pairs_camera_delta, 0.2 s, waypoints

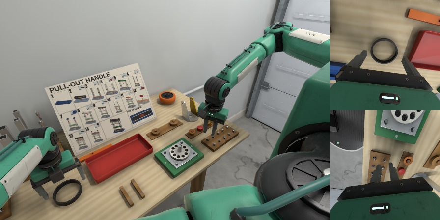R 190 90 780, 1 81 59, -87 -28 41, 24. L -335 252 610, 3 81 58, 80 -37 48, 106. Base. Camera 598, -2 -82 -58

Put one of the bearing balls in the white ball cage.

R: position x=+1 y=+13 z=+11 rotation rx=+0.0 ry=-0.4 rz=-0.4 | L: position x=+0 y=+0 z=+0 | base forward=+0 left=+0 turn_left=+0.0
